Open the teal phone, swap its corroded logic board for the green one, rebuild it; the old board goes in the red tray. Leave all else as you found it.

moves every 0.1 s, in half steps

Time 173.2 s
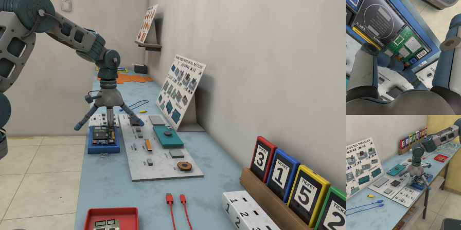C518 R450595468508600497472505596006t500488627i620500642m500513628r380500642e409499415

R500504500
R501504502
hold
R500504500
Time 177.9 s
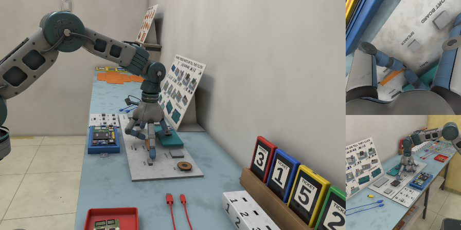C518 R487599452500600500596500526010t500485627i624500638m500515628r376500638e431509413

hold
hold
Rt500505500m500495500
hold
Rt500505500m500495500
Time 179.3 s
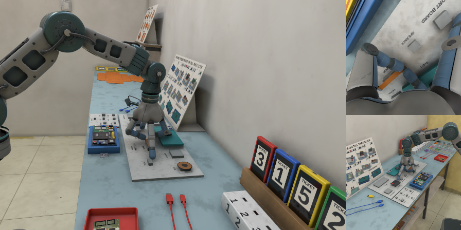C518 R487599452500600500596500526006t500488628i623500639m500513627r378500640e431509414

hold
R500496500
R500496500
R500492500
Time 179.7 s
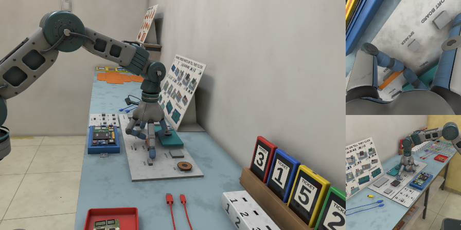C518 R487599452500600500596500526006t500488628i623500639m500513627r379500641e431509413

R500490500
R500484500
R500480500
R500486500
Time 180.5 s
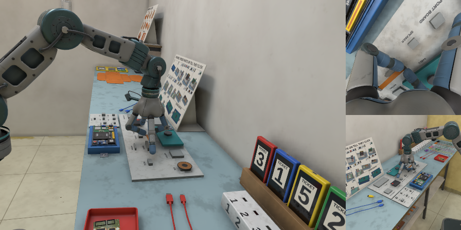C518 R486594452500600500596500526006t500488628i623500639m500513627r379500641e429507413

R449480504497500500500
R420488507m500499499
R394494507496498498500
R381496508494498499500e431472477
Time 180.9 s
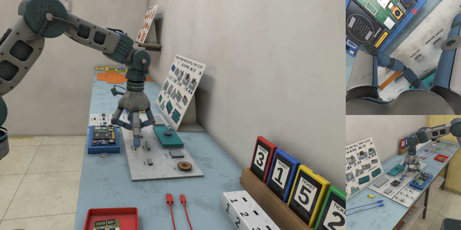C518 R470591453501600498596499527006t500488627i622500640m500513628r379500641e419500410

R381500508496498501500e437474477
R393502506496498501500e446478482
R419506505
R447510505498498501500
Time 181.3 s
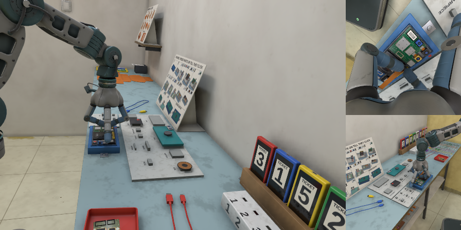C518 R448592454502600495596499528006t500488627i622500640m500513628r379500641e407496405

R473512502
R491514502
R500512500
R500510500
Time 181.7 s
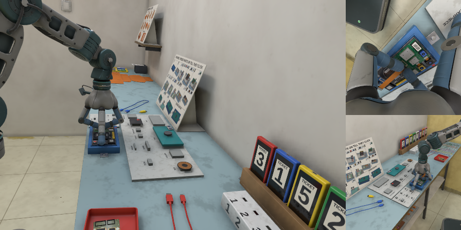C518 R445594454502600495596500529006t500488627i622500640m500513628r379500641e406496406

R500508500
R500508500
R500506500
R500504500
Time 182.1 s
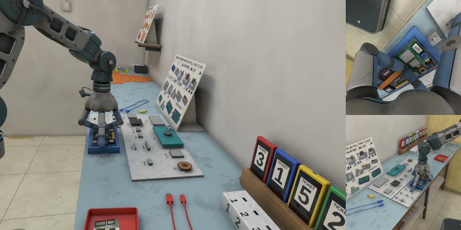C518 R445596454502600495596500529006t500488627i622500640m500513628r379500641e407496406

hold
R500502500
R500502500
hold
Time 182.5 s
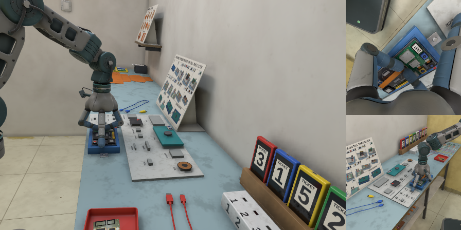C518 R445596454502600495596500529006t500488627i622500640m500513628r379500641e407496406

hold
hold
Rm500500501
Rt500498500m500502500
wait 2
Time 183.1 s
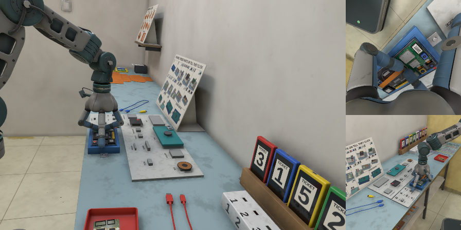C518 R445596454502600495596500529008t500487627i622500640m500514628r379500641e407496406

Rt500499500
R500498500t500499500
R500496500
R500490500i501500499r499500499
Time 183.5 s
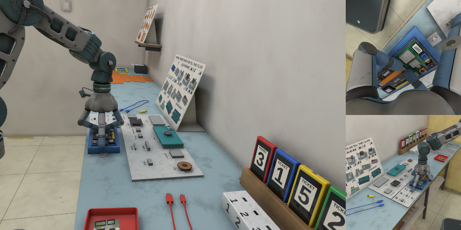C518 R445596454502600495596500529010t500485627i622500640m500515628r379500641e407496406

R500484500r498500498
R502484496i502500498
R504490486503500500500r498500498
R508496472507500502500t500505500m500495500
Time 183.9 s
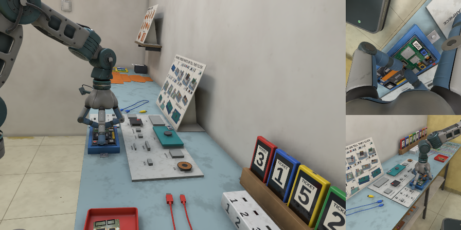C518 R445593453502600496596500529010t500485627i623500639m500515628r377500639e406495404

R512498459510500502500
R512500459510500502500t500505500m500495500
R510502468508500504500t500505500m500495500
R507506481t500500499m500499499
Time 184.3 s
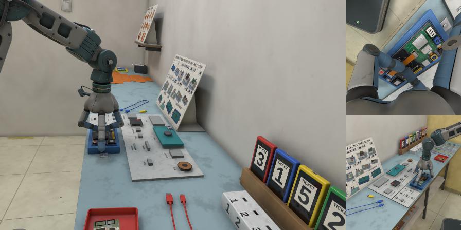C518 R447593446500600503596500529000t500491628i624500638m500509628r376500638e405494397

R504510492t500500499i499500501m500499499r501500501
R499510498t500501499m500499499
R500508500
R500506500i499500501r501500501
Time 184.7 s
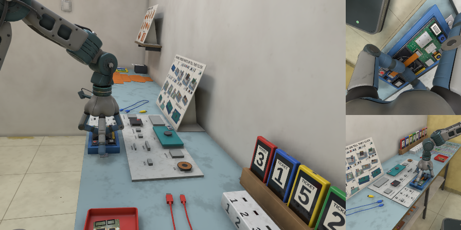C518 R448595445499600503596500529000t500491627i623500639m500509627r377500639e406494397

R500506500r501500501
hold
R500504500
hold
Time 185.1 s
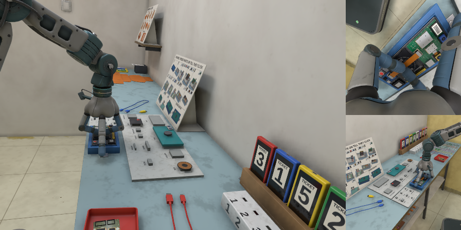C518 R448596445499600503596500529000t500492627i622500640m500508627r378500640e406495397

hold
hold
R500486500
R498468501
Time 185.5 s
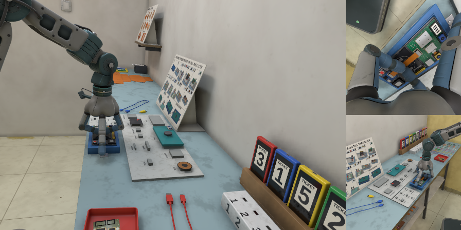C518 R448594445499600503596500529000t500492627i622500640m500509627r378500640e406494397

R496438508
R491422520
R481442549497500500500
R473476574494500499500
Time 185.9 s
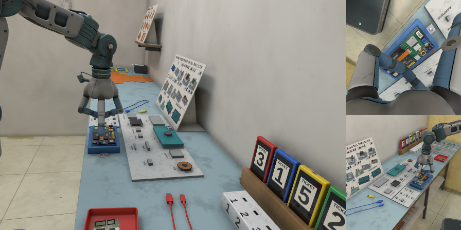C518 R446582449500600503596500528000t500492627i622500640m500509627r378500640e402492396

R475498570494500499500
R483504545
R493502519
R498502507500500500500
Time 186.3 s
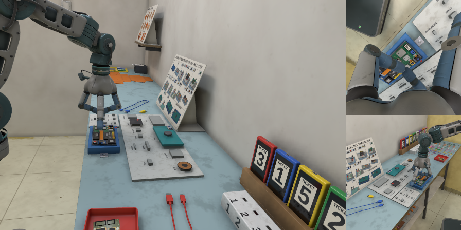C518 R442582460500600500596500528000t500492627i622500640m500509627r378500640e404493403

R500500500
hold
hold
hold
Rt500498504i498500502m500501504r502500502
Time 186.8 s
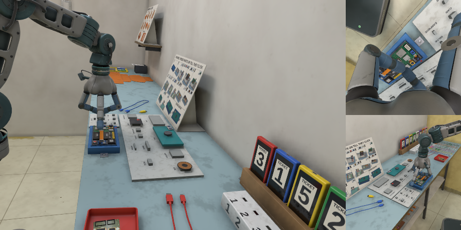C518 R442582460500600500596500528000t500492627i622500640m500509628r378500640e404493403

Rt500482521i492500507m500517521r508500507
Rt500453533i484500511m500546533r516500511
Rt500437529i476500515m500570528r524500515
Rt500436511i480500512m500568512r521500512
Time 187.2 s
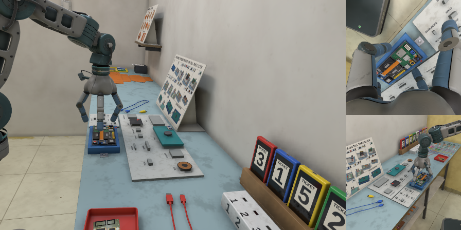C518 R442582460500600500596500528075t500451660i608500650m500545659r392500650e404493403

Rt500457498i485500507m500547499r515500507
Rm500524495
Rt500491497m500510497
hold
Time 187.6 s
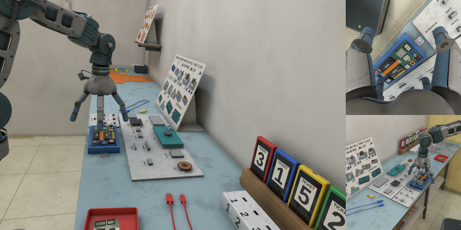C518 R442582460500600500596500528161t500407658i593500657m500592658r407500657e404493403

R505498506t500510499i488500500m500489499r512500500
R514492517i487500500r513500500
R530492540t500511500i488500500m500489500r512500500
R550494563t500511500i489500500m500489500r511500500
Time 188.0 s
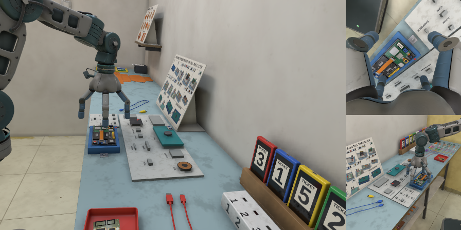C518 R445581464500600500596500528144t500418658i581500658m500581657r418500658e406494407

R568498584t500512500i489500500m500488500r512500500e554538580
R578500597t500511500i489500500m500489500r512500500
R581504597t500511500i489500500m500489500r511500500
R574508592t500511500i489500500m500489500r511500500
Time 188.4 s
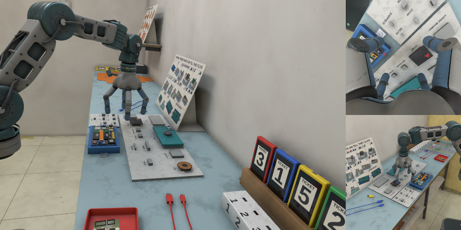C518 R462581486499600500596501529115t500433658i568500658m500567658r433500658e418503426

R556516570t500511500i489500500m500488500r512500500
R533524543t500511500i489500500m500489500r511500500
R517522520t500511500i489500500m500488500r512500500
Rt500512500i488500500m500488500r512500500
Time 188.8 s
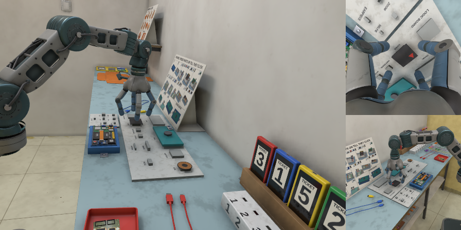C518 R469585494499600500596501529091t500446658i557500658m500556658r444500658e425511438

Rt500512500i488500500m500488500r512500500
Rt500513500i488500500m500488500r512500500
Rt500513500i487500500m500487500r513500500
R500502500t500508500i487500500m500487500r513500500
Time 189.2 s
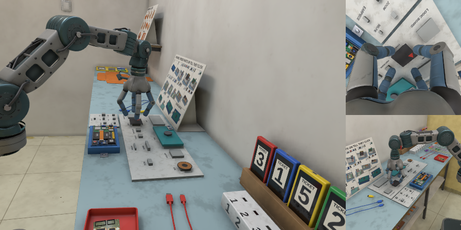C518 R469585494500600500596500529058t500463658i541500658m500540658r460500658e424510438

R500512497t500506500i489500500m500494500r506500500
R500520497t500504500i494500500m500494500r506500500
R502522499t500504499i497500499m500496499r504500499
R500518500t500504498i496500498m500494498r506500498
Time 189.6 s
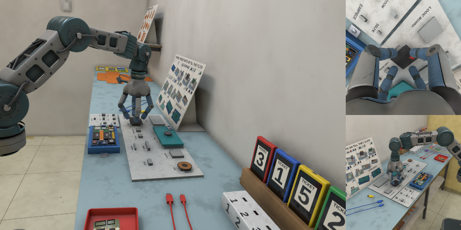C518 R469589493500600500596500528045t500468657i533500657m500532657r467500657e425511438

R500514500t500500499i499500500m500499500r501500500
R500510500t500499500
R500506500
R500504500
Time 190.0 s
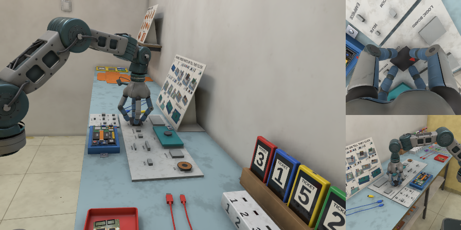C518 R469591493500600500596500528045t500468657i532500658m500532658r468500658e425512438

Ri499500500m500499500r501500500
Rt500504501i495500500m500495500r505500500
Ri495500500
Rt500504500i494500500m500495500r505500500
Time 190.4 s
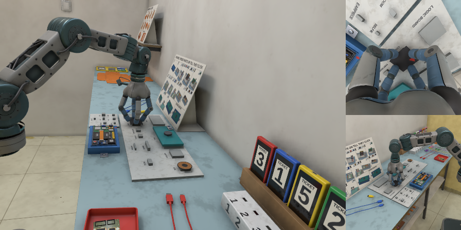C518 R469591493500600500596500529038t500471658i529500658m500528658r471500658e425512438

Rt500506500i499500500m500495500r506500500
Rt500506500m500499500r501500500
Rt500505500i500500499
Rt500506500r500500499
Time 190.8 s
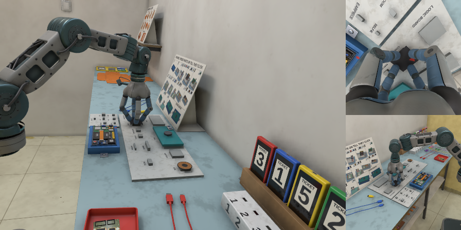C518 R469591493500600500596500528031t500478658i529500658m500528658r472500658e425512438

Rt500506499
Rt500506500
R500502500500502500500t500503498i495500498m500494498r506500498
Ri494500498m500493497r507500498
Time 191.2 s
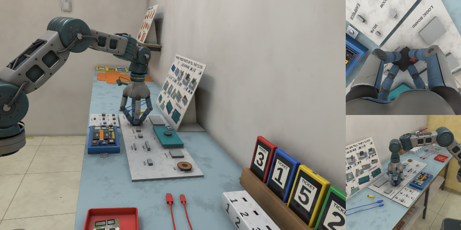C518 R469591493500600500596500528030t500480658i530500658m500529658r472500658e425512438

hold
hold
Rm500493498
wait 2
R500500500
hold
R500498500
hold
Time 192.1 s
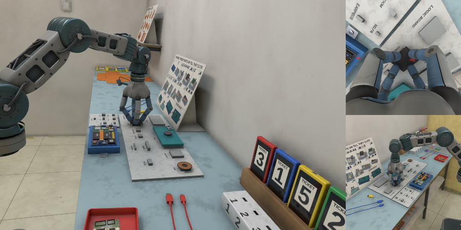C518 R469591493500600500596500528030t500479657i529500657m500528658r472500658e425512438

R500496500
R500496500
R500494500
R500492500
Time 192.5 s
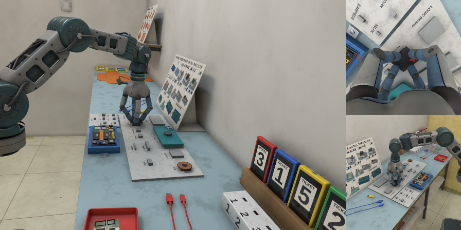C518 R469590493500600500596500528030t500479657i529500657m500528658r472500658e425511438

R500486500
R500480500
R500484500
R500492500
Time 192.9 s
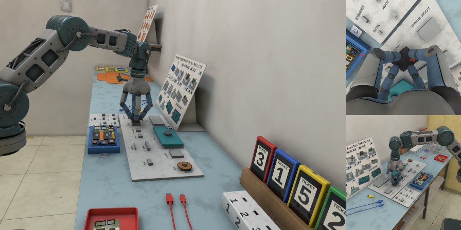C518 R469587493500600500596500528030t500479657i529500657m500528658r472500658e425510438

hold
hold
R499498498
R494490492
R485482482
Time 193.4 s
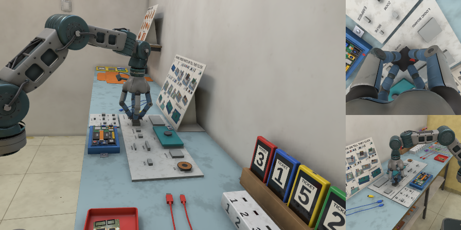C518 R468585492500600500596500528030t500479657i529500657m500528658r472500658e424510437

R467482457
R446486435e464466429
R432492416500498500500e453458412
R425498406
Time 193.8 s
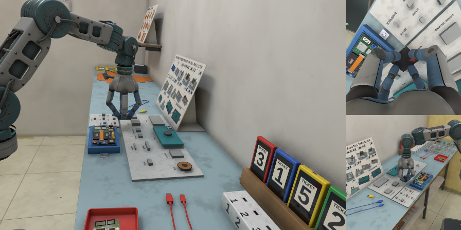C518 R457583478501600501596499528030t500479657i529500657m500528658r472500658e416502423

R422500409
R428500414
R446506435
R464510457
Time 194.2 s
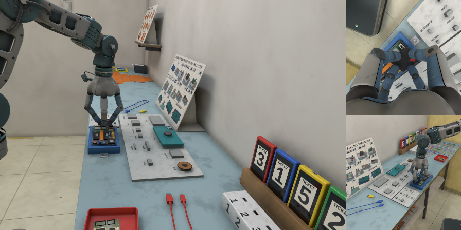C518 R443584462501600501596499529030t500479657i529500657m500528658r472500658e406494406

R482514478
R494514492
R500514500
R501510502498500501500
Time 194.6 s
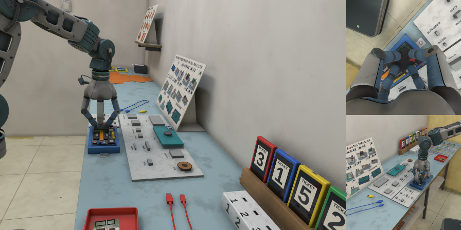C518 R442586460500600500596500529030t500479657i529500657m500528658r472500658e405494404

R500508500
R500506500
R500506500
hold
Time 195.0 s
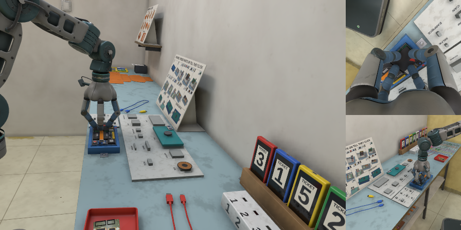C518 R442588460500600500596500529030t500479657i529500657m500528658r472500658e405494405

R500504500
R500504500
R500506500
hold
hold
